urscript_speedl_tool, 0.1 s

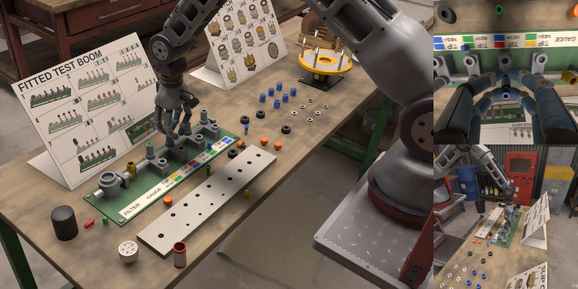R -97 677 945, 0 100 0, -64 0 -77, 4, tips 18 -10 147, 18 10 147, -18 11 146, -18 -11 147. Base. Camera 1576, 2 61 79, 100 -3 0

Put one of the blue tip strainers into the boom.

speedl(in_tool([0.000, 0.000, 0.000, 0.00, 0.00, 0.00]), a=5)
rq_move(228)
set_thumb([0.000, -0.040, 0.000])
set_index([0.000, 0.040, 0.000])
set_middle([0.000, 0.040, 0.010])
set_ring([0.000, -0.040, 0.000])
set_base([0.000, 0.000, 0.00])
